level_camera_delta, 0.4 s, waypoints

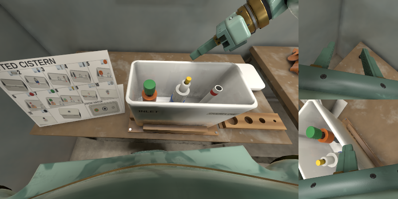R 148 217 279, -60 79 7, 43 25 87, 0. L -530 133 373, -43 57 70, 85 0 52, 56. Base. Camera 503, 0 88 47, 100 0 0

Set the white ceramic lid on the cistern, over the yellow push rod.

R638527561478533479500 L500500500 B500500500
